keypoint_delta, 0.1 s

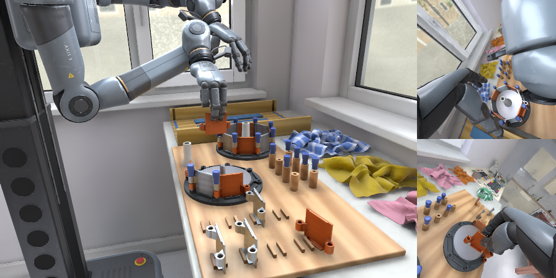R 13 188 706, 2 100 -8, 27 -8 -96, 0, tips 16 40 123, 24 53 125, 6 53 124, -13 42 56. L 51 93 923, 1 100 0, -81 1 59, 96, tips 17 13 122, 29 -106 123, 6 -107 125, -18 -107 121. Base. Camera 368, -1 34 94, 100 4 0

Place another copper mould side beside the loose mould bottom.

R498523503502500501502500501t506534480i498478489m500485490r500500500 L500500500t500500500 B500500500
